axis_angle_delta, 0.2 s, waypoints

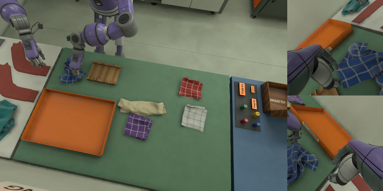R 543 -202 150, 0 0 -100, 94 33 0, 26, tips 15 26 124, 21 67 126, 4 68 125, -13 68 122. L 521 -17 63, 0 0 -100, -98 20 0, 27, tips 15 -26 124, 21 -68 126, 4 -67 125, -12 -68 122. Base. Camera 991 465 971, -38 -5 -93, -17 99 2

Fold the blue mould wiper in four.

right position: 0.4 -0.1 -0.3; rotation: 0.00 0.00 1.00 2.5; gripper: 2.7; thumb: 0.0 0.0 0.0; index: 0.0 0.0 0.0; middle: 0.0 0.0 0.0; ring: 0.0 -0.1 0.0
left position: 0.1 -0.4 -1.8; rotation: -0.59 -0.45 -0.67 0.7; thumb: 0.0 0.0 0.0; index: 0.0 0.0 0.0; middle: 0.0 0.1 0.0
base: 0.0 0.0 0.0
